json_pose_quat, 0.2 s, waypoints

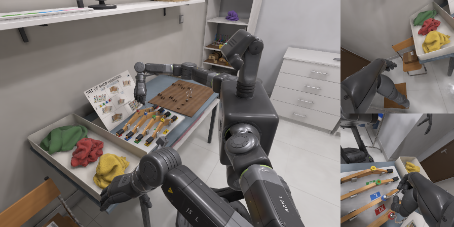R 531 -313 185, 1 1 -100, -24 97 0, 10, tips 18 29 106, 18 65 108, 7 44 74, -10 40 66, -21 39 60. L 356 383 293, 0 0 -100, -100 0 0, 96, tips 15 12 123, 21 -106 124, 4 -106 125, -13 -107 122, -28 -104 102. Base. Camera 185 653 806, 15 -81 -57, -98 -18 0
{"right": {"position": [0.531, -0.313, 0.185], "rotation": [0.004, -0.122, 0.993, 0.003], "gripper": 0.010, "thumb": [0.018, 0.029, 0.106], "index": [0.018, 0.065, 0.108], "middle": [0.007, 0.044, 0.074], "ring": [-0.010, 0.040, 0.066], "little": [-0.021, 0.039, 0.060]}, "left": {"position": [0.356, 0.383, 0.293], "rotation": [0.002, 0.707, -0.707, 0.000], "gripper": 0.096, "thumb": [0.015, 0.012, 0.123], "index": [0.021, -0.106, 0.124], "middle": [0.004, -0.106, 0.125], "ring": [-0.013, -0.107, 0.122], "little": [-0.028, -0.104, 0.102]}, "base": [0.000, 0.000, 0.000]}

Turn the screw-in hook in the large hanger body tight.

{"right": {"position": [0.531, -0.315, 0.174], "rotation": [0.002, 0.004, 1.000, -0.002], "index": [0.017, 0.064, 0.107], "ring": [-0.010, 0.040, 0.065]}}
